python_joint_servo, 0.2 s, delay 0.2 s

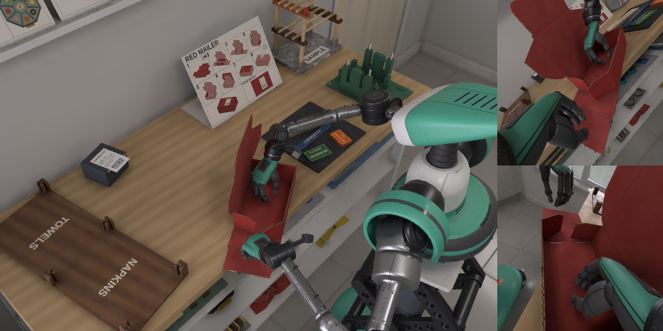R joints 78 20 -86 70 99 -61 -24, 502 34 22, -25 -6 -97, 29 95 -14, 20, tips 15 30 124, 21 64 125, 4 64 126, -12 65 122, -27 67 110. L joints -40 67 31 133 67 -45 2, 383 285 59, 8 -8 -99, -89 45 -11, 13, tips 15 -33 124, 21 -61 125, 4 -61 125, -13 -62 122, -28 -64 109. Torso joints 271. Base. Camera -58 1030 1330, 38 -59 -71, -84 -55 0
right.servo_j([1.369, 0.344, -1.501, 1.229, 1.729, -1.061, -0.425])
right.gripper.move(0.020)
right.move_thumb(0.015, 0.030, 0.124)
right.move_index(0.021, 0.064, 0.125)
right.move_middle(0.004, 0.064, 0.126)
right.move_ring(-0.012, 0.065, 0.122)
right.move_little(-0.027, 0.067, 0.110)
left.servo_j([-0.706, 1.169, 0.533, 2.318, 1.176, -0.787, 0.037])
left.gripper.move(0.013)
left.move_thumb(0.015, -0.033, 0.124)
left.move_index(0.021, -0.061, 0.125)
left.move_middle(0.004, -0.061, 0.125)
left.move_ring(-0.013, -0.062, 0.122)
left.move_little(-0.028, -0.064, 0.109)
torso.move(0.271)
base.move(0.000, 0.000, 0.000)

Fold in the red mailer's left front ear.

right.servo_j([1.352, 0.325, -1.509, 1.192, 1.741, -1.078, -0.445])
right.gripper.move(0.023)
right.move_middle(0.003, 0.070, 0.129)
right.move_ring(-0.014, 0.078, 0.125)
right.move_little(-0.027, 0.067, 0.109)
left.servo_j([-0.610, 1.054, 0.353, 2.373, 0.863, -0.755, 0.461])
left.gripper.move(0.014)
left.move_thumb(0.015, -0.032, 0.124)
left.move_index(0.021, -0.062, 0.125)
